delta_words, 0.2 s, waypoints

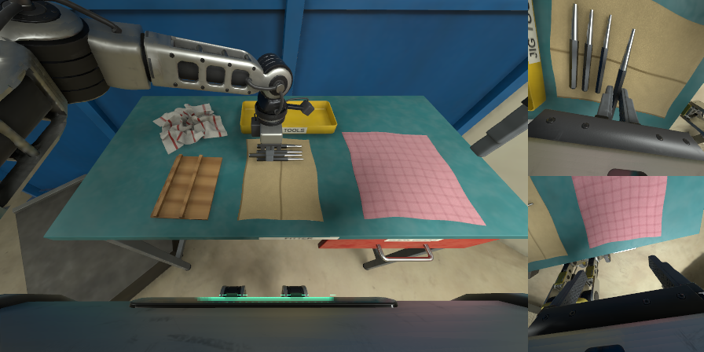R 379 184 181, 0 100 0, 100 0 0, 110. L 15 369 333, 0 100 -1, 1 -1 -100, 12. Base. Head 0 55. Camera 1298, 0 82 57, 100 0 0

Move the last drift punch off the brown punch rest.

R tipaway 0 L right 16 down 21 away 9 tipaway 0 close 12 B500500500
